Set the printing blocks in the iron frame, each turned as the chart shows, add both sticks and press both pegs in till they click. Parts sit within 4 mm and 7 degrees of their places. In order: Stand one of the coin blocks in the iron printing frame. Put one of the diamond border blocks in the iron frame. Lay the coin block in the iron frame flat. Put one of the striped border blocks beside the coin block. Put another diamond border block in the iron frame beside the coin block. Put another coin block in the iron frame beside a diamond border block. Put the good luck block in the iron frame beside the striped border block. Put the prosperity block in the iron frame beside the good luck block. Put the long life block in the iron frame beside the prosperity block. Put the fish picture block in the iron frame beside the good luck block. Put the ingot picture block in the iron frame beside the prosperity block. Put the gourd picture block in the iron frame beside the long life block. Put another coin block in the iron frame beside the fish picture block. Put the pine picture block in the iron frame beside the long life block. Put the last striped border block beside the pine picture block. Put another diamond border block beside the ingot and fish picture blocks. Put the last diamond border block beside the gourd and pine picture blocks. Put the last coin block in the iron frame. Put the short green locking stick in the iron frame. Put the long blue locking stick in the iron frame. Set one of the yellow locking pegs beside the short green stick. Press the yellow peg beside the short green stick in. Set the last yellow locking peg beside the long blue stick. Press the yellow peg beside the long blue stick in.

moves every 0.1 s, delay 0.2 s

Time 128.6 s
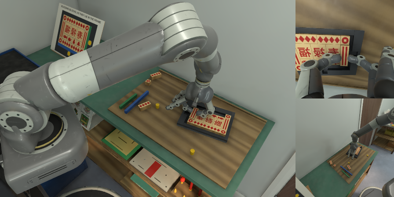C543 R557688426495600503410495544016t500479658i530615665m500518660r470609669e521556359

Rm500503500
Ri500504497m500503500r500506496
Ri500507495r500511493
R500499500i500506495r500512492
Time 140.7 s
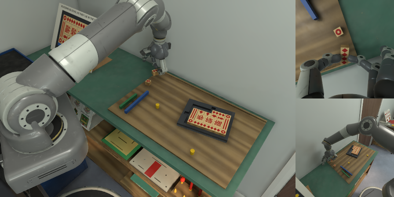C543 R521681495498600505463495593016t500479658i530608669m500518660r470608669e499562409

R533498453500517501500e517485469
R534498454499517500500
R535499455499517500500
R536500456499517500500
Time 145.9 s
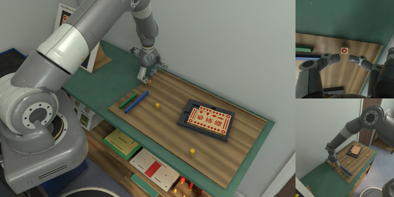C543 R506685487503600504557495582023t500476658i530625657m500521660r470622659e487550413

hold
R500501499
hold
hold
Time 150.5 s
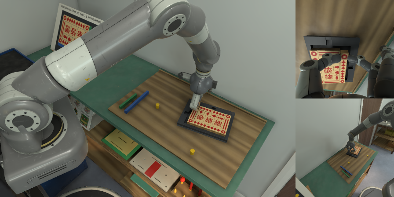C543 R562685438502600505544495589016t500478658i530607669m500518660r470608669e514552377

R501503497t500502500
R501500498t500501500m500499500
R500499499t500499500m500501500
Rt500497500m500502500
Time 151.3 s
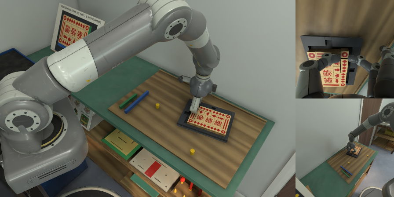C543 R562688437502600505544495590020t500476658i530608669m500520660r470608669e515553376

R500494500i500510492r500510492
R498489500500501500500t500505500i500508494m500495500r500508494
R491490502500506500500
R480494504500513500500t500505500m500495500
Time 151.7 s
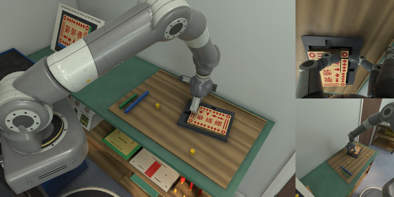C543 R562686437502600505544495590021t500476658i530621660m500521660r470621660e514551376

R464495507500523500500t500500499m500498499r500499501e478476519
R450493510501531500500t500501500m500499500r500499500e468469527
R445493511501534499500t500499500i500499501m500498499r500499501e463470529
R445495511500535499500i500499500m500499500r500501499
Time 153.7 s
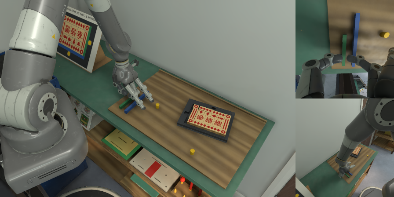C543 R481686452508600494577490436010t500482658i530625657m500516660r470625657e451530417

R501508500
R501516500
R500515500
R500509500500500500500t500504500m500496500
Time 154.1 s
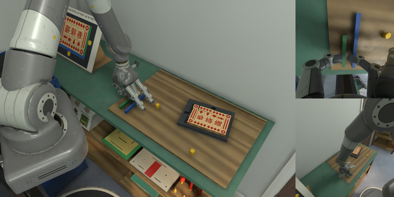C543 R481690452507600494577490437010t500482658i530625657m500516660r470625657e452532419

R499505499t500505500m500495500
R500502500
Rt500504500m500495500
Rt500501499i500498502m500497499r500498501
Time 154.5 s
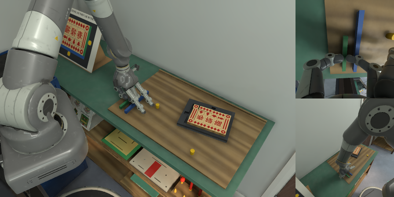C543 R481692452507600494577490437005t500485658i530625657m500513660r470625657e452534420

Ri500493506m500496498r500493506
Rt500501498r500493506
R500500500i500492506m500497498r500493505
R500496500i500492506r500492506
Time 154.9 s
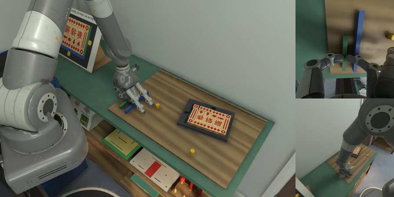C543 R481692452507600494577490437005t500484658i530620661m500512660r470620661e452534420

R500491500i500492506r500492506
R500485500i500493505
R501480499i500495503r500495503e500486488
R508480497500499500500
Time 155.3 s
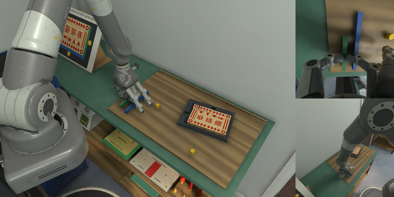C543 R481688452507600494577491437005t500484658i530611668m500512660r470611668e451532418

R518484494500498500500
R533491489500497500500
R545496485499496500500
R552497483499495501500
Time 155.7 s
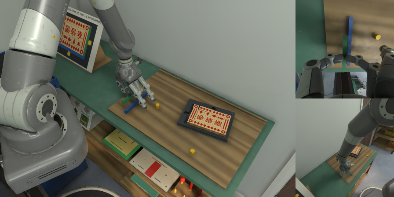C543 R489681450508600495579490439005t500484658i530608669m500512660r470608669e456527412

R554498482500495500500
R553499481500496500500
R553499482500495500500
R554500483500495500500
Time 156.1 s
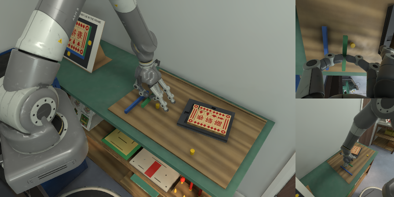C543 R513681442508600494583490445005t500484658i530608669m500512660r470608669e471529407

R553501482500495499500
R552502482500495499500
R549502484501496500500
R541502486501497500500
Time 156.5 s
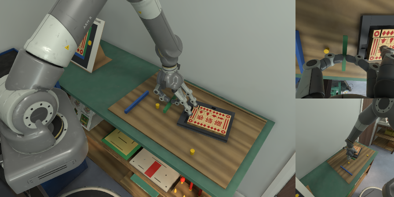C543 R536681434508600495587490452005t500484658i530608669m500512660r470608669e485533401

R533501489500497499500
R521501493500498499500
R512501496
R506502498
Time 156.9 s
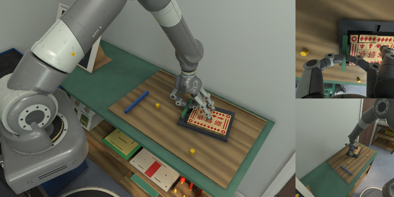C543 R551682430508600496589491456005t500484658i530608669m500512660r470608669e493537396

R502503500
hold
R499501500
R499500499500499500500
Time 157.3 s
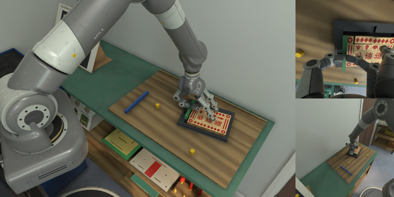C543 R553683429509600496589490456005t500484658i530608669m500512660r470608669e494539396

hold
hold
R498500501
R496502502
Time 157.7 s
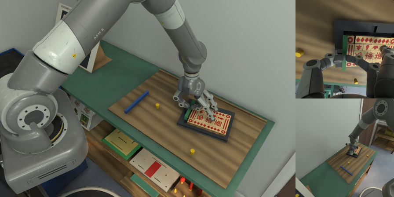C543 R553683429509600496590490457005t500484658i530608669m500512660r470608669e494538396

R497507502
R500510501
R503507499
R505503497
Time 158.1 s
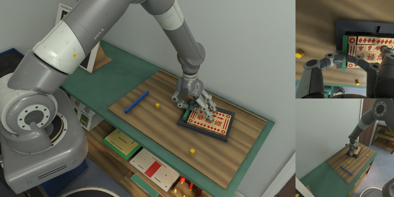C543 R552686430509600496590490457005t500484658i530608669m500512660r470608669e495540397

R505501497
R504501498e505502495
hold
R501500499
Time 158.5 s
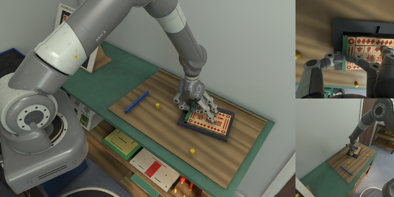C543 R554687429509600496590491457005t500484658i530608669m500512660r470608669e497541396

R500501500
R500503500
R499504499
R498504497m500498499
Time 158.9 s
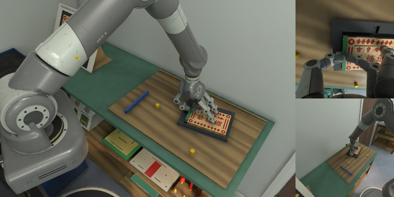C543 R554688429509600496590490457005t500484658i530608669m500512660r470608669e497542396

Rt500501500m500499500
Rt500499500m500501500
R500499500t500497500m500502500
Rm500503500
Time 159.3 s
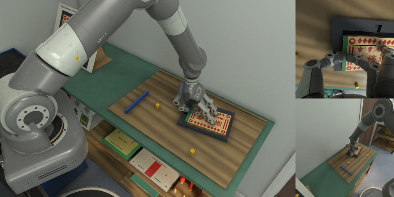C543 R553689428509600496590490456005t500484658i530608669m500512660r470608669e497542396

Rt500499500i500505497m500503500r500505497
Ri500510493r500510493
R500499500i500512491r500512492
R500493500i500511492r500511492
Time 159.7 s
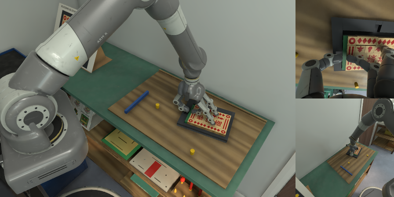C543 R553688428509600496590490457010t500482658i530612667m500515660r470612667e497542396

R498487500i500508494r500507494
R491488503500501500500
R481493507500502500500i500501499r500502498
R467494513500503500500r500503497
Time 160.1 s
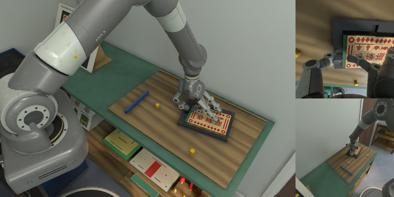C543 R552684428509600496589490456010t500483658i530624658m500516660r470621660e495539395

R454494518500504500500r500503497
R447494521500504500500i500502498r500505496
R445496521499505500500
R445499521499505501500r500505496
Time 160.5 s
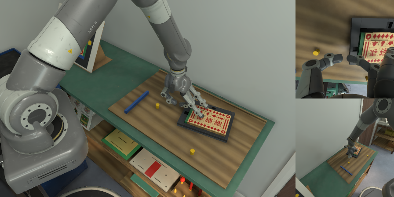C543 R533682436509600496587490451010t500483658i530622659m500516660r470619662e483532401

R445501522500504501500i500503497r500504496
R447504520500504500500r500502498
R450505519500504500500
R457506517500504500500
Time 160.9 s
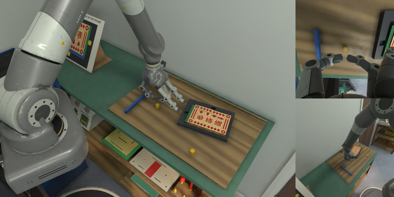C543 R509682445508600495583490445010t500483658i530622659m500516660r470624657e468529409

R467506513500503501500
R478505508
R487503505500501500500
R494503502
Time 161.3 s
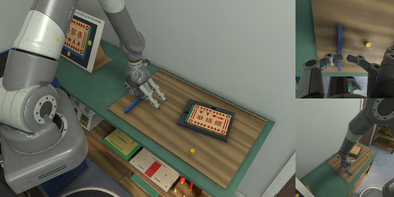C543 R493685451508600495580490441010t500483658i530622659m500516660r470625657e459530414

R498504501
hold
hold
hold
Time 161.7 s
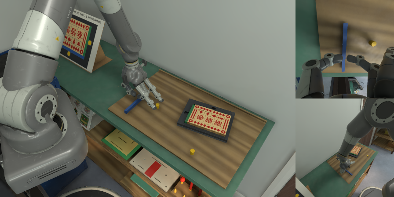C543 R492686451508600494580490441010t500483658i530622659m500516660r470625657e458531415

R501508500
R502516499500500501500
R502515499
R501509499t500504500i500503497m500496500
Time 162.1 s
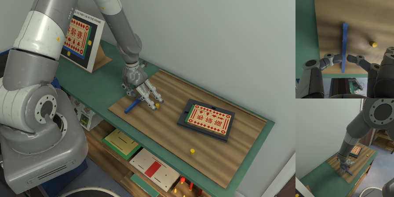C543 R492689451508600494580491441010t500483658i530622659m500516660r470625657e459534417

R500504500t500505500m500495500
R500502500t500505500m500495500
R500501500t500501500i500503497m500498500
Rt500501499i500502498m500496498r500498502
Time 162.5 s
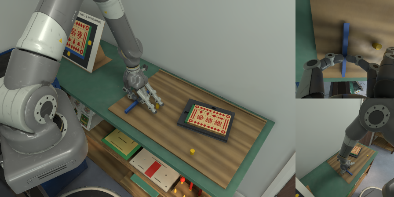C543 R492692451507600494580491441005t500485658i530622660m500513661r470625657e460535418

Rt500501498i500499501m500496497r500493506
Ri500497502
Ri500497503r500493505
R500496500i500497502r500494505
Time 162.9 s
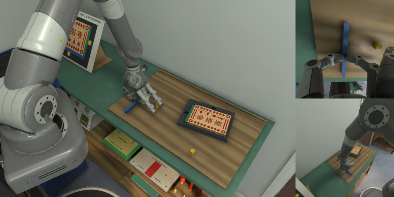C543 R492692451507600494580491441005t500485658i530619662m500512660r470620661e460536418

R500491500i500495504r500493505
R500484500
R502480499i500495503m500497499r500498501e499486489
R509481498500495500500i500498501r500498501e504487487
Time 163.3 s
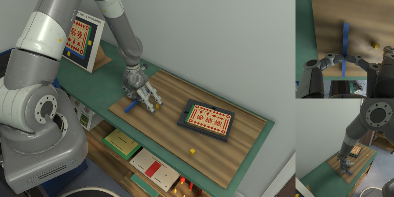C543 R492688451507600495580491441005t500485658i530614666m500512660r470612667e459533416

R519484496500489500500i500499501r500497502e511491486
R533490493499481500500i500496502e524496484
R547495491500473500500i500497502e536501482
R555498489500469500500i500500499e541504479
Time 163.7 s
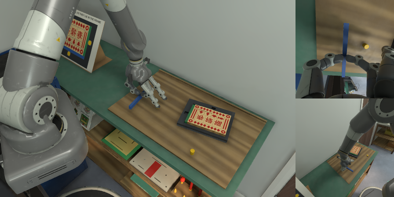C543 R501681450509600496589490455005t500485658i530612668m500512660r470609669e465529410

R556498489500468500500i500499500
R555498488500468500500
R556499488500468500500
R556500489500468500500
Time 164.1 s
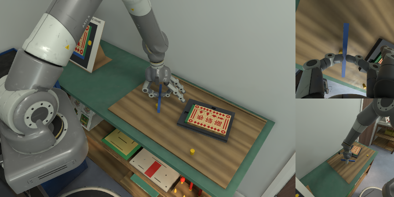C543 R525681445510600500599490503005t500485658i530609669m500512660r470608669e483531400

R556500489501468500500
R556500489501469500500
R556501488500469500500
R554502489500469500500
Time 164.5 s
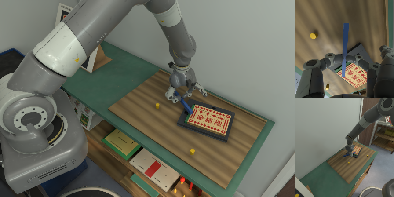C543 R550681441508600504586491550005t500485658i530608669m500512660r470608670e501539387

R551502490501470500500
R543502491501475500500
R534502493501481499500
R523501496500487499500
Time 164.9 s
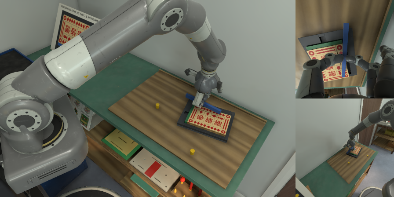C543 R573682436504600508556491582005t500485658i530608669m500512660r470608670e514552376

R513501497500492499500
R506502499
R502503500
hold
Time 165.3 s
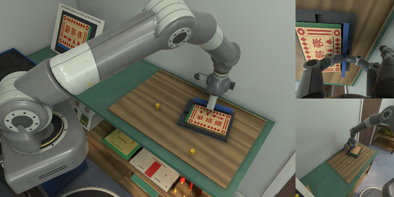C543 R580682435504600508544491589005t500485658i530608669m500512660r470608670e517557374

hold
hold
R498506501
R496511501
R495509498
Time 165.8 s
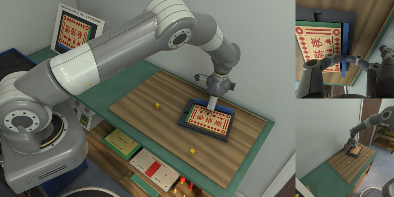C543 R580683435505600509544490589005t500485658i530608669m500512660r470608670e518558374

R497504496
R498501496501499501500
R500501499501499502500
R501503500501500504500
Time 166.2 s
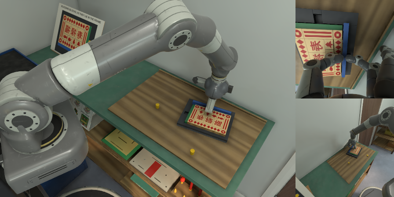C543 R578686434504600509544490589005t500485658i530608669m500512660r470608670e518558374

R501504500502500505500
R503503499502500504500
R504501498501500501500
R502500499500500499500
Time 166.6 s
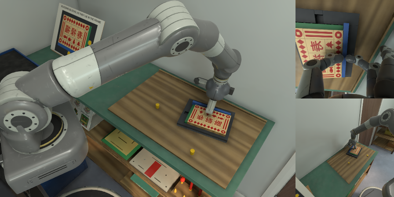C543 R579688434499599511544491589005t500485658i530608669m500512660r470608670e520562372

R501499500499500497500
R500500500498500496500
R499500500498500496500t500502499
R499499500499500497500t500501500m500499500
